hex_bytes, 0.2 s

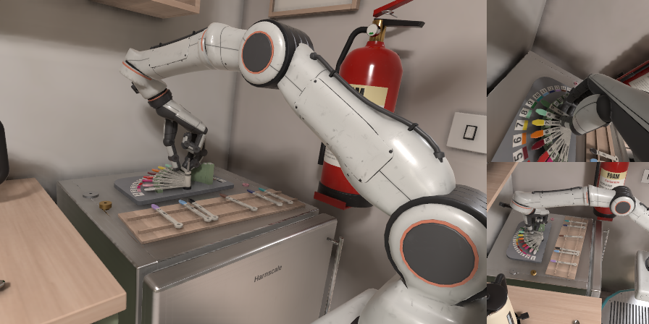R -154 248 909, 0 100 0, 86 0 51, 9, tips 21 51 177, 33 81 178, 9 81 178, -14 61 80, -31 59 72. Base. Camera 321, 3 24 97, 99 -11 0

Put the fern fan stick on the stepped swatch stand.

800800800800800800E868027D8805803812805800811802800800800800800800800800800
